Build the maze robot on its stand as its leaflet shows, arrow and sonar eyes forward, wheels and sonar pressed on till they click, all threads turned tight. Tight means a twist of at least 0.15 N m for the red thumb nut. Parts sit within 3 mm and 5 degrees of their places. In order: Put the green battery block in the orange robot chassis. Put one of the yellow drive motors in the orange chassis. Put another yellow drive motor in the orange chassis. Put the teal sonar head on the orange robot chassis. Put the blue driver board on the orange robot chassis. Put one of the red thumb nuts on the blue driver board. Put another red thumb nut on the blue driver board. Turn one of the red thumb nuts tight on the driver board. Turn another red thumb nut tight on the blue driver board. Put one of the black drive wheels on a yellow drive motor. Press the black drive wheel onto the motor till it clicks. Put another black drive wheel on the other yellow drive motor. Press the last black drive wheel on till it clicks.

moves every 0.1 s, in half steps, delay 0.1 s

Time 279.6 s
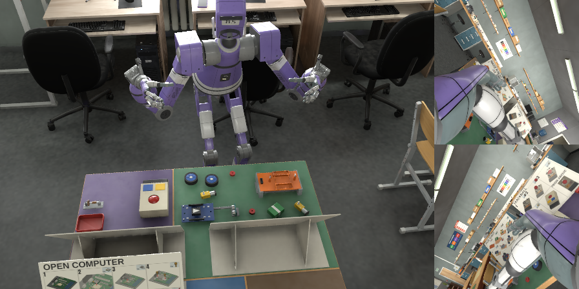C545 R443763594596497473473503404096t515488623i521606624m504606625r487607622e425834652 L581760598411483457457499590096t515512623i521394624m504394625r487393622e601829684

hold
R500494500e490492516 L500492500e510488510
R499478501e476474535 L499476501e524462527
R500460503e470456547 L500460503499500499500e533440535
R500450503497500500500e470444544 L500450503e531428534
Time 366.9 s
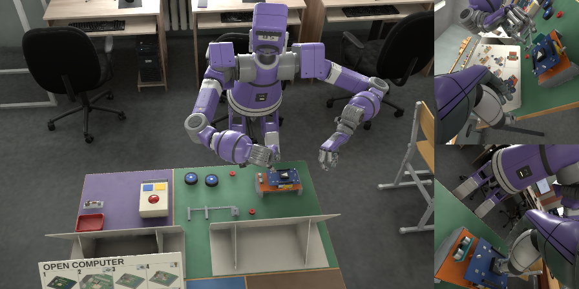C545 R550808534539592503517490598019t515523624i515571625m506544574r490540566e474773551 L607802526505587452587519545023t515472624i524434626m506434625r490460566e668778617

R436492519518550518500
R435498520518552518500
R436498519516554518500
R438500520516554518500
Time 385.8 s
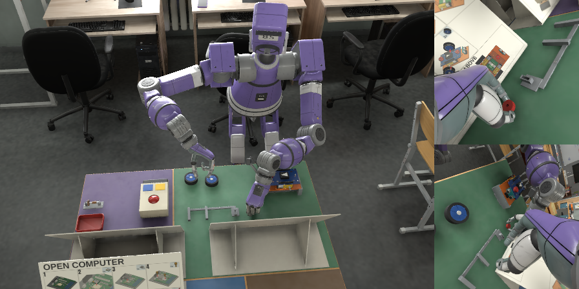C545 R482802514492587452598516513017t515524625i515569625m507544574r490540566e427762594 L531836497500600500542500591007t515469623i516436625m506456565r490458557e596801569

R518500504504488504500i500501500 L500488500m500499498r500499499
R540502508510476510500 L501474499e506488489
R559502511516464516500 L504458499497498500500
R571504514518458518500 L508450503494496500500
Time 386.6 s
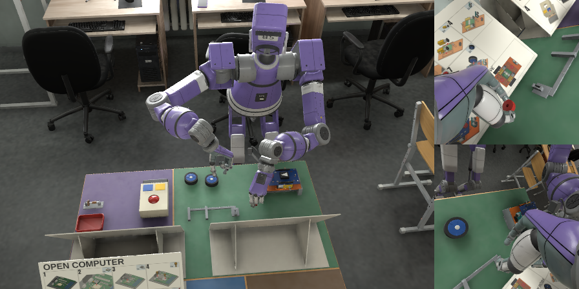C545 R503803519495594465578526558018t515524625i515570625m507544574r490540566e444767569 L535819499501599485537513592008t515469624i516436625m506455563r490457556e604802569

R582502517520450514500 L560436554465476501500
R582506517518448513500 L571454562476476504500
R582506517518448510500e592494442 L585476568490474507500e561522541
R583504518520446508500e593478446 L595490572503474508500e562518542
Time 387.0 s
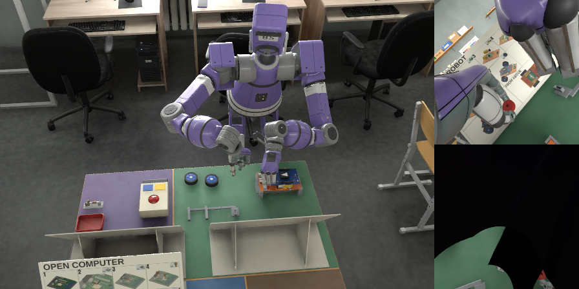C545 R520804523497597477549521585018t515524625i515570625m507544574r490540566e462768555 L548807510502593464521535591008t515469624i516436625m506455563r490457556e615807577

R581504515518448507500e595464453 L595500572518474507500e552512538
R581506515518448504500e598462459 L592504569531474508500e540506528
R581504515517446503500e603462467 L584508561541476507500
R576506517517448503500e603468476 L572516549542480506500
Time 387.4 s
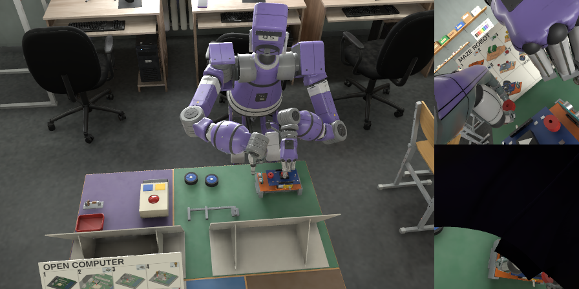C545 R537805527499600490512510599018t515524625i515570625m507544574r490540566e482761546 L567807525501597477502523597008t515469624i516436625m506455563r490457556e625809584

R566512515514456500500e592474484 L552524535535486504500
R551522511511466500500e572486493 L534534523525490503500
R531524506506480500500e544494498 L516534510514496500500
R514524503503490500500e524500499 L506532503
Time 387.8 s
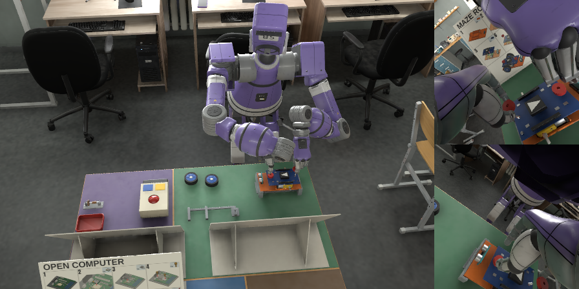C545 R550808530499600500483500599018t515524625i515570625m507544574r490540566e498757544 L577812532499600499492501600008t515469624i516436625m506455563r490457556e627810587

R503514500e506500500 L500520500501500499500
R500506500
hold
hold
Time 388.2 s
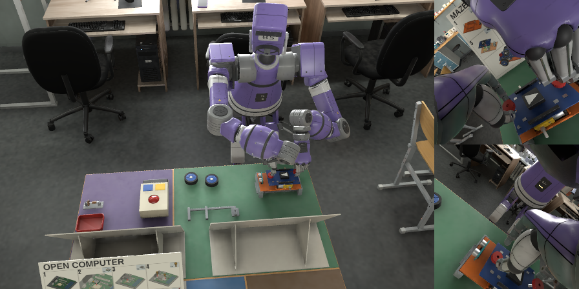C545 R551811530500600500481500598018t515524625i515570625m507544574r490540566e499757544 L577816532500600500492500600008t515469624i516436625m506455563r490457556e628811588

R500502500
R501506499
R501510499 L499500501
R500512500 L500504503
R500512500 L501506501
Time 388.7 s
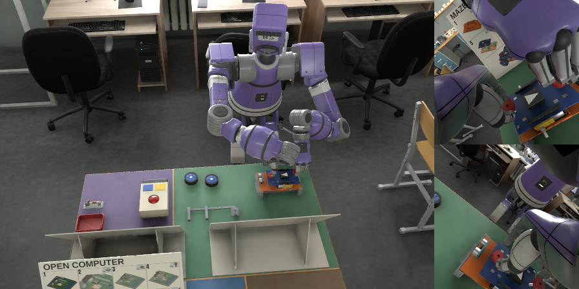C545 R551812530500600500481500598018t515524625i515570625m507544574r490540566e499758544 L577816532500600500492500600008t515469624i516436625m506455563r490457556e628811589

R500510500 L500508500
R500512500 L500508500
R500512500 L500510500
R501512499 L500510500
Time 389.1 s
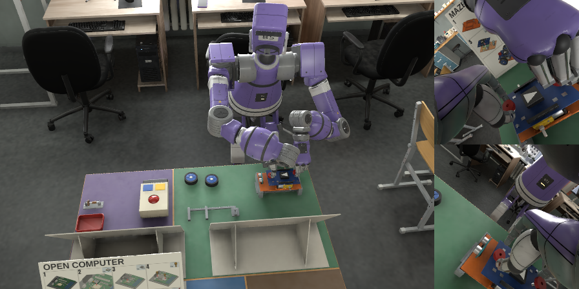C545 R551815530500600500481500598018t515524625i515570625m507544574r490540566e499760544 L577817532500600500492500600008t515469624i516436625m506455563r490457556e628812590

R501512499 L500508500
R500512500 L500506500
R500512500 L500506500
R500512500 L500506500
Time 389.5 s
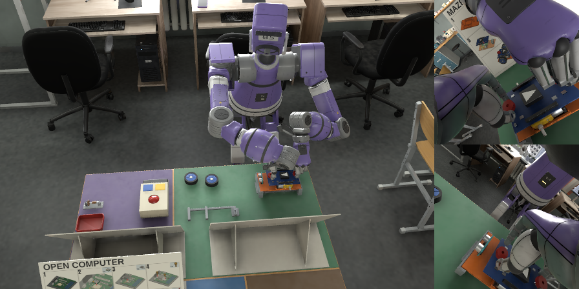C545 R551817530500600500481500598018t515524625i515570625m507544574r490540566e500761544 L577819532500600500492500600008t515469624i516436625m506455563r490457556e628812591

R500512500
R500510500
hold
hold
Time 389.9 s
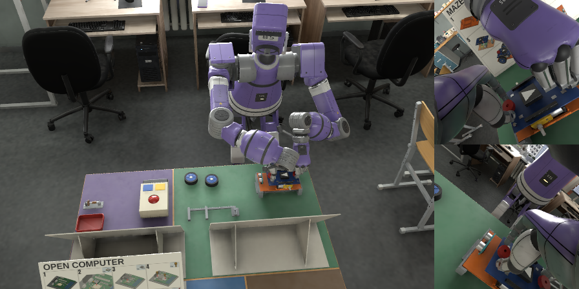C545 R551819530500600500481500598018t515524625i515570625m507544574r490540566e500762545 L577819532500600500492500600008t515469624i516436625m506455563r490457556e629812591

hold
Rt500505500i500496500 L500500500
R501500499500502500500t500506500i500495500 L500500500500502500500t501485495i502515495r500499500
Rt500506500i500495500 L497498500
R500500500500510500500t500502500 L499498501500510500500
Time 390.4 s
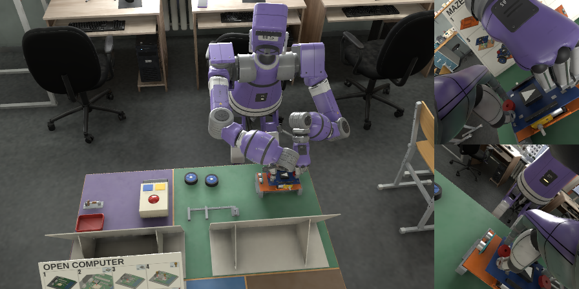C545 R551819530500600500482500598011t515529625i515567626m507544574r490540566e500762545 L577819532500600500493500600008t515469624i515436625m506456563r490457556e629812591

R500502500500546500500t500505498i500494498e465500501 L500498500500544500500
R500502500500584500500t501512496i502488496m500500497r500500497 L500500500500580500500
R499500499500604500500t502518494i503483494 L500500500501600501500
R499500501499610499500m500500497r500500497e395504517 L500500500501606501500
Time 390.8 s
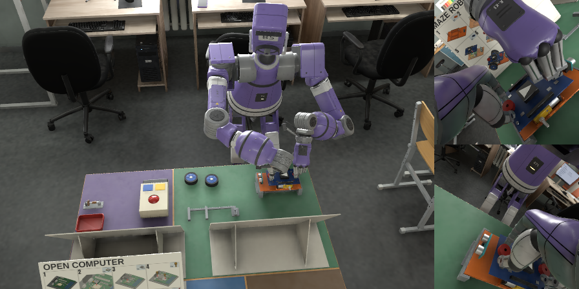C545 R551820530499600500520500598007t515531624i516564625m507544572r490541564e489763545 L577819533501600500530500595008t515469623i515436625m506456563r490457556e638808594

R499500501500612497500m500500497r500500497 L500500500500606503500
R500498500500612497500i501485495m500500497e395490531 L500500500500604503500
R500500500501614499500m500500497r500500497 L500500500501606501500e500472466
R500500500501610499500m500500497r500501497 L500500500501604501500
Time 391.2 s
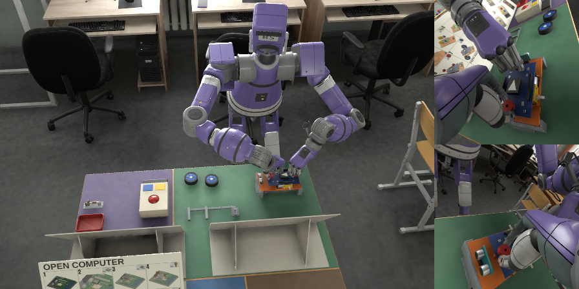C545 R551820530499600499584501554007t514531624i516563624m507544568r490541561e468761551 L577819532501600500587499549008t514469623i515436625m506456563r490457556e643801591

R500500500500596497500e442464527 L500500500500592503500
R500500500499584499500m500500497r500501497 L500500500500580500500
R500500500499578499500e476452513 L500500500500574500500
R501500501500574497500 L500500500500570500500
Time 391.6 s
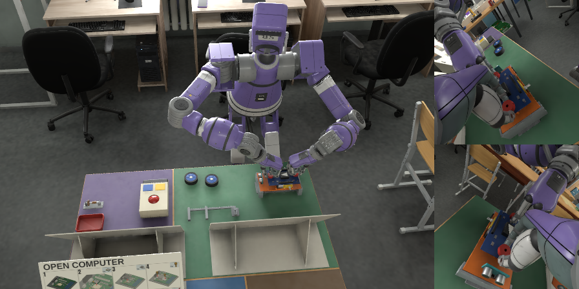C545 R551820530499600500600501491007t515531624i515563624m507544565r490542557e460753555 L577819532500600500599500488008t514469623i515437624m506456563r490457556e638796581

R500500503501572499500t503518494m500501498r500501499e497480503 L500500500500570500500e470472453
R501500501500574500500 L499500501500570500500e480454452
R501500501500584500500 L499500501500578500500e483432446
R503500500499594499500 L500500500499590499500e476418442
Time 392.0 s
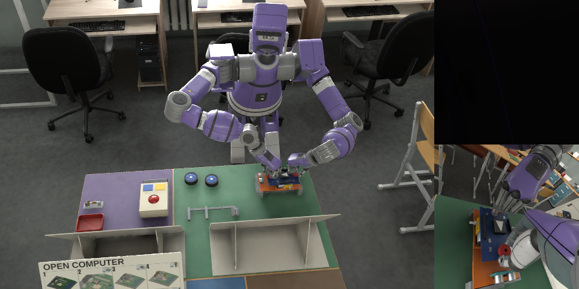C545 R551820530499600500582501443007t514531624i515563624m507545563r490543556e460752555 L577819532500600500581501441008t514469623i515437624m506456563r490457556e633788571

R501500499499604499500t505517494 L500500500499598499500t503483495e465412442
R501500499499608501500 L500500500500598500500e457414446
R501500499499612501500 L501500499500570500500e467438465
R501500499499610501500 L503500500500532500500
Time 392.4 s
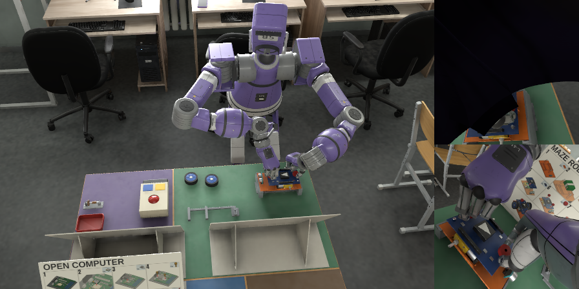C545 R551820530500600500523500403008t514531624i515563624m507545563r490543556e473758549 L576819532500600500526500404008t516469624i515437624m506456563r490457556e626771561

R503500497499578501500
R503500500500536503500
L500500500
Rt506517495i502486496
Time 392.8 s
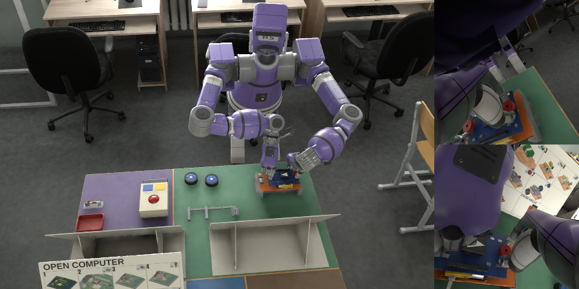C545 R551820530501600500479500402007t514531624i515563624m507545563r490543556e482761546 L577819532500600500520500402008t515469624i515437624m506456563r490457556e626771561

Rt505515496i502488497 Lt502486496i502512496
R501500499501498501500t502506499i501495499 L501500501500498500500t501494499i501505499
R501498499501494501500t500499500i500500499 L503498500500494500500t500501500i500499500e506488500
R501498499501460501500t500499500i500501500 L503498500500460500500t500501500e531484511
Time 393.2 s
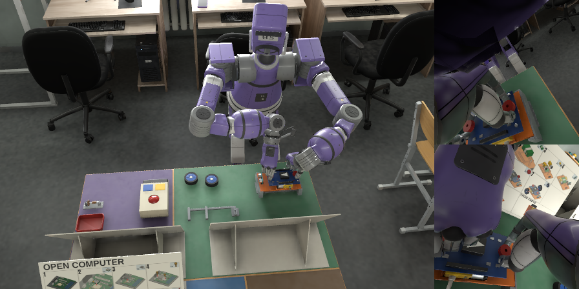C545 R551820530500600500479500402009t514530624i515563625m507545563r490543556e481761547 L577819533500600500521500402009t514470624i515437625m506456563r490457556e626770561

R501500499501418501500t500499500i500502500e429476520 L501500499500418500500t500501500i500498500
R499502501501392501500t500499500 L500500500500390500500
R497500500500384500500e405474538 L499500501500384500500
R497500500500390500500t499500499 L500500500499390501500
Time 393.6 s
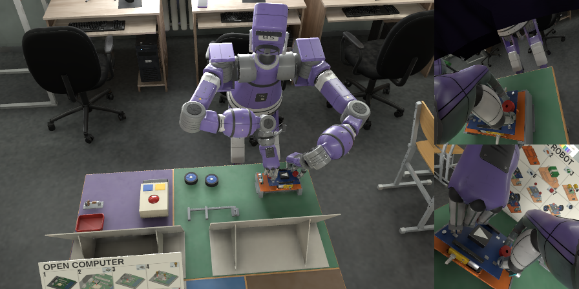C545 R551820530499600500536501407012t514528624i515566625m507545563r490543556e466756552 L577819532501600500571499430012t514472624i515434625m506456563r490457556e640770569

R497500500501398499500t500499500m500500502r500499502e452456526 L500500500500398503500
R499500499501406499500m500499504r500499503 L500498500500406503500t501502500m500501503r500501502
R499498496501420499500 L500498500500418503500m500501506r500502505
R499498496501430499500t501499500r500499502 L500500500499428501500i500499500
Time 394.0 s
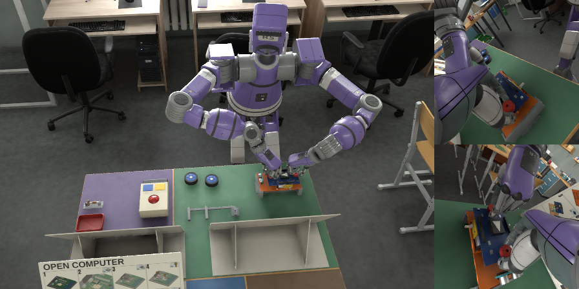C545 R551820530499600500588501453013t514527624i515566625m507544565r490542558e460748555 L577819533501600501600499492012t515472624i515434625m506456565r490457557e653771580

R499498496501432499500t501499500i500501500m500500504r500499504e503512497 L500500500499432501500t500501500m500500504r500501504
R500500497500426500500m499500505r500499505e506558494 L500500500499426501500
R501500499500418500500i500501500m499500505r500499505e516580490 L500500500500418500500m500500502r500501503e521484524
R500500500501412499500m500499503 L500500500500414500500m500500502r500501503
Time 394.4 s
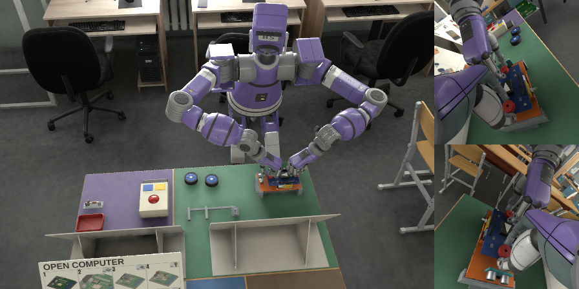C545 R551820530499600500600501502014t514526624i515567625m506544570r490541563e462757554 L577819532501600500590499543014t515474624i515433625m507457570r490459562e658768587

R500500500501408499500m500500502r500500502 L499500501500410500500t500501500i500500501m500500502r500501503
R501500501500404500500m500500502 L499500501499404501500m500500502r500500502
R503500500500396500500e589510467 L499498499499396501500m500500502
R501500499499390501500t501499500 L500500497500388500500m500500502
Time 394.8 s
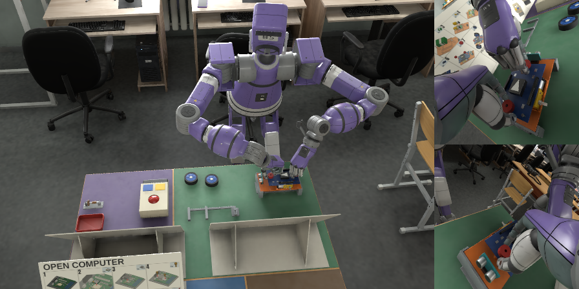C545 R551819530500600500578500563014t515526624i515568625m506543573r490540566e475763549 L577819533500600501545499589015t515474624i515432626m507457572r490460565e656772585

R501500499499384501500e612490473 L500500497499384499500e428532434
R499502499500388503500t500499500 L500500500499388499500m500499501
R499500499500422503500e575484490 L500498500499420499500
R500502500499462504500 L499502501500462497500
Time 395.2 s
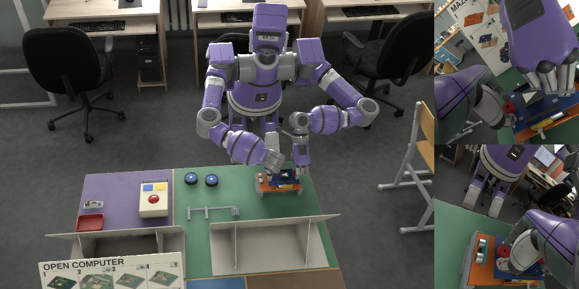C545 R551819530501600501511499599015t515525624i515568625m506543573r490540566e494762545 L577819532498600500470500595015t515474624i516432626m507457574r490460566e642778573

L500500500
hold
R499500499 L500500500501500499500
hold
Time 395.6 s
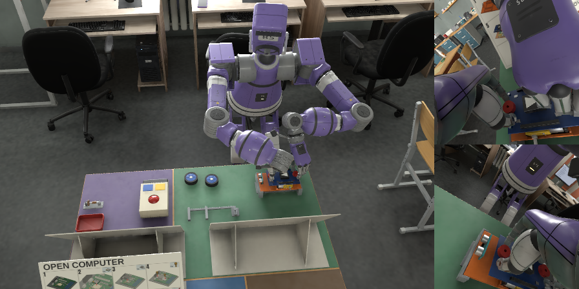C545 R551820530500600500502500600015t515525624i515568625m506543573r490540566e496761545 L577819532500600500462500592015t515474624i516432626m507456574r490460566e641779572

hold
R499500499
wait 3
Rt500504500i500497500 Lt500497500i500505499
R500500500500502500500 L499500501500502500500t500496500
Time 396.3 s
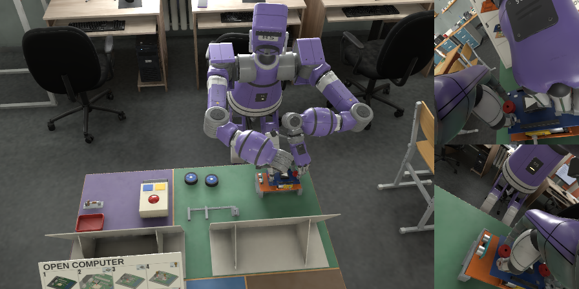C545 R551819530499600500503500600014t515526624i515567625m506543573r490540566e496761544 L577819532500600500462500592014t515474624i516433626m507456574r490460566e641779572

Rt500504500i500496500
R499500499499510499500t500503500i500496500 L500502500500510500500t500497500i500499500
R499500499499548499500i500497499 L500502500500548500500i500503499
R500500500500590500500t501509497i501491497m500500498r500500498e419504510 L500500500501590501500t501491497i501510497m500500498r500500498e572466552
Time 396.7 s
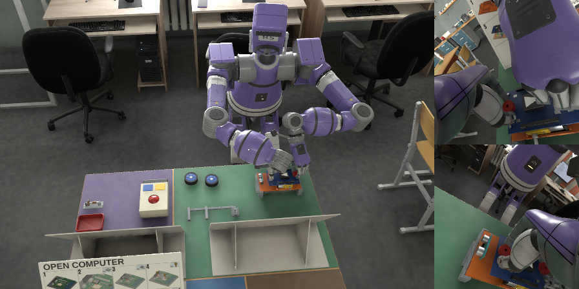C545 R551820530500600499516501599009t515530624i515565625m506543573r490540566e492761545 L577819532500600500475500597010t515471624i515435625m507456574r490460566e644778574

R500500500500612500500t501515495i502484494m500500497r500500497 L500500500501612501500t501485495i502517495m500500497r500500497
R501500499501616499500t502515495i502484495m500500497e390496529 L501500501501616501500t501484495i503517495m500500497
R500500497500612497500t502515495m500500497r500500497 L500500503499612501500i503517494m500500497r500500497
R500498497500608497500i503484495m500500497r500500497 L500500503500608503500m500500497r500500497e531444525
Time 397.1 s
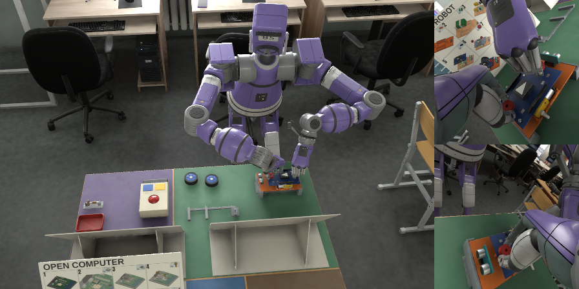C545 R551820530499600500581501558006t515532623i515564625m506543570r490540562e472761550 L577820533501600501551499586007t515469623i515437625m507456570r490460562e657770586

R501498499499598499500m500500497 L501500501500596503500m500500497e514434503
R500500497499588499500m500500497r500501497e452454523 L503500497500586503500m500500497r500499497
R499500499499584499500 L501500499501582501500
R499500499499576499500m500500497r500501497 L501500499501576501500m500500497r500499497
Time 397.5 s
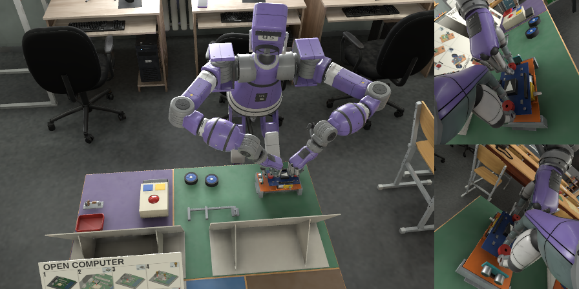C545 R551820530499600500600501497007t516532623i517563625m506543566r490541559e461753554 L577820533501600500592499539008t515469624i515437625m507456567r490459559e658762584

R500500500499570499500e494452506 L500500500501572501500
R500500500500566500500 L500500500501568501500m500500497r500499498
R500500500500570500500m500501498r500501499 L500500500500570500500
R501500499500580500500 L500500500500580500500
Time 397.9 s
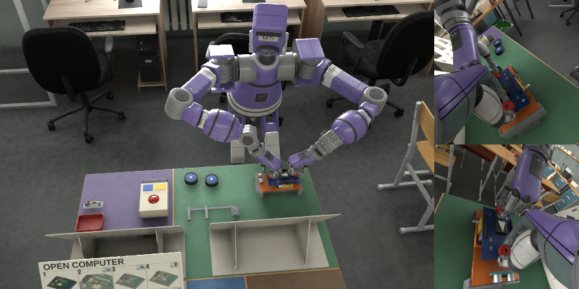C545 R551820530499600500587501450007t515532623i517563625m506544564r490542557e460747555 L577820533500600500599500489008t515469624i515437625m507456564r490458556e652765578

R500500497499590499500 L500500500500590500500e440504446
R500500497499602499500 L500500500500602500500
R500500497499612499500e571522466 L499500499499610499500
R501502499500616500500 L500502500500612497500e412494441
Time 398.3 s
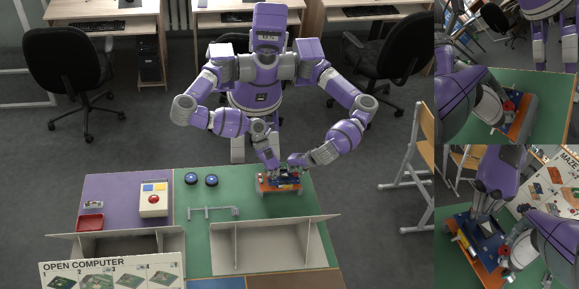C545 R551820530500600501534501406008t515531624i517562625m506544563r490543556e468754551 L577820533499600500569500428008t515469624i515437625m507456563r490457556e638766567

R501500499499614501500 L500500500500612497500
R501500499499578501500t502517495i501487496m500501500r500501499 L499500499501580499500
R500500500499534501500
L500500500499508499500
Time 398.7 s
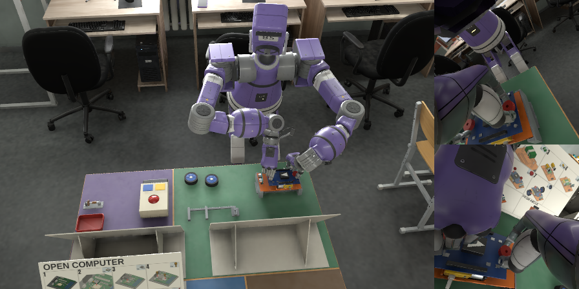C545 R551820530501600500479500402008t514530624i516562625m506545563r490543555e482757546 L577820533499600501520501402008t516469624i516438624m507456563r490457556e626765560

hold
R500500497501500501500
hold
Rt504515496i502488496 Lt500486496i502514496m500499499r500499500
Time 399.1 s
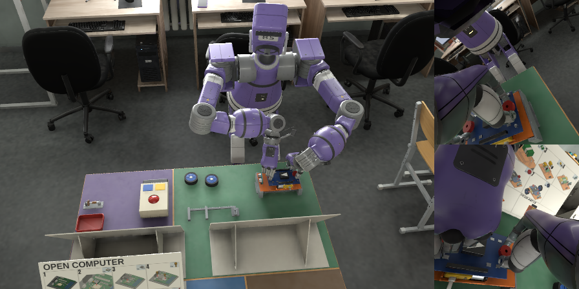C545 R551820530500600500479500402008t514530624i516562625m507545563r490544555e483757546 L577820533500600500520500402008t516469624i516438624m507456563r490457556e626765560

Rt502506499i501495499 L501498499500498500500t500494499i501506499m500499500
R500498500500494500500t499500500i500501500 L501498499500494500500t500501500i500499500m500501500r500501500
R500498500500460500500t500499500 L500498500500460500500m500501501r500501500e528496514
R500500500500418500500t500499500i500502500 L500500500500418500500t501502500i500499500
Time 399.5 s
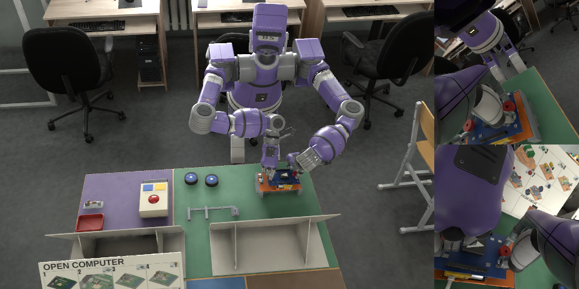C545 R551820530500600500489500401011t514528624i516564625m506545563r490544555e480756547 L577819532500600500530500405010t515471624i515436625m507456563r490458556e628765561

R499500501500390500500t500499500i500502500e402474533 L500500500500390500500i500499500
R499502501501382499500t499499499 L501502501500382500500e591504559
R499500501501392499500 L500500500500392500500
R500498500501402499500m500499503r500499503e459462524 L501498499499402501500
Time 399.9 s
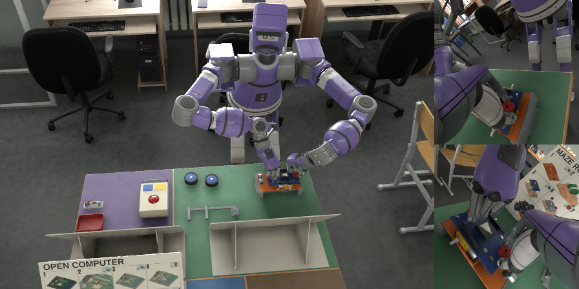C545 R551820530499600500561501421013t514527624i516565625m506545563r490544555e463751553 L577819532501600500588499453012t516473624i515435625m507456564r490458556e644765571

R499500501501408499500t500499500i499501500m500499506r500497506 L500500500500410503500
R499498499501420499500i499501500r500497506 L501500501500422503500t500501500m500500502r500501502e550486547
R500498497501434499500t501499501m500499505r500499504 L500500500499432501500
R501498496500438497500m500500502 L500500500499436501500m500500502
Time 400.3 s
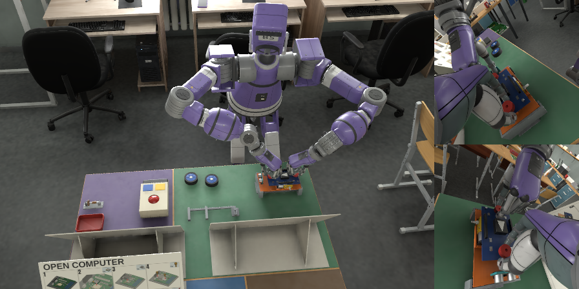C545 R551820530498600500594501467014t514526624i515567625m507544569r490541562e461744555 L577819532501600500600499508013t516473624i515434625m507456565r490459557e655763581

R501500499501434499500m500500502r500500502e499542496 L500500500500434500500r500500501
R500502500500428500500i500501500m500500502r500500503 L501500501500428500500
R500500500501422499500 L500500500500422500500e514502520
R501500501501414499500m500500502r500500502 L499500501500416500500
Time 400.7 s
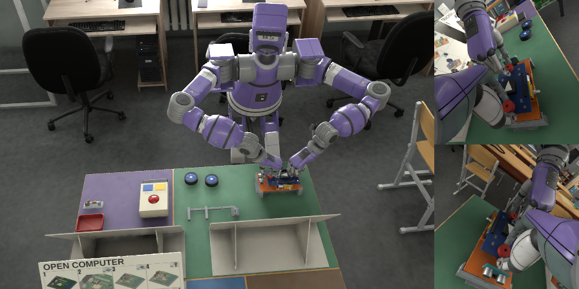C545 R551820530499600500599501516015t515526624i515568625m507543571r490541565e463753553 L577820533501600501583499556013t516473624i515434625m507456566r490459558e659761586

R501500501501410499500m500500502 L500500500500412500500
R500500500500406500500m500500502e571522472 L501500499499406501500
R501500499500396500500 L501500499497396500500
R501500499499386501500r500500501e605504472 L500498497497386500500
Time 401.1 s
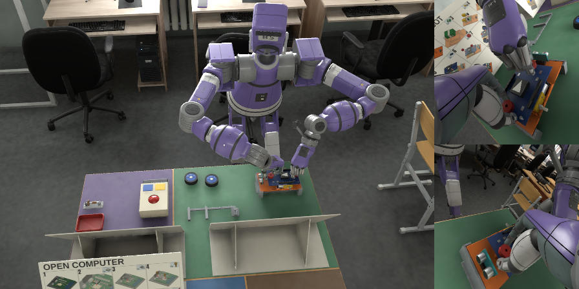C545 R551819530500600500567500574015t515526624i515568625m507543573r490541565e477759548 L577820533500600501532499595013t516473624i515434625m507456566r490459558e656766583

R500502500499382501500m499500501 L500498497499382499500e422532428
R500500500499392501500 L500500500499390499500
R501500499500434503500 L499500501500432497500e443516455
Li500499500m500500502r500501503
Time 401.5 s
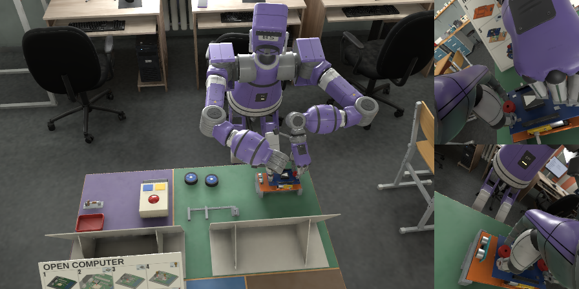C545 R551820530501600501505499600015t515526624i515568625m506543574r490541566e495760544 L577819532499600500463500593013t516473624i515434625m507456566r490459558e642772571

R499500499497496503500 Lr500501504
hold
Lt499501500i499499500m499500502r500500503
L500500500500500500500r500500503
